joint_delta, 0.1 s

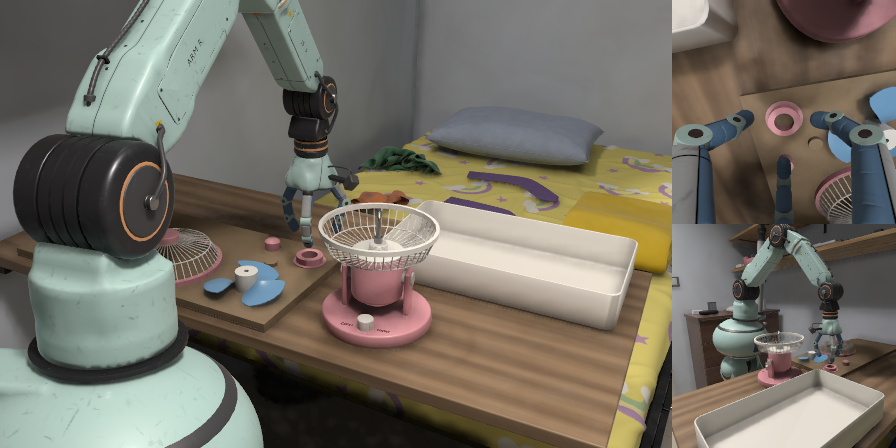R joints 17 42 93 3 39 -135, 509 -159 84, 0 0 -100, -45 89 -1, 70, tips 0 -46 147, 36 21 147, -36 21 147. Torso joints 290. Base. Camera -675 -297 628, 91 7 -41, 8 -100 0

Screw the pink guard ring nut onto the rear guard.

R498521496501482475485t500506499i490494498m510494498 B500500500
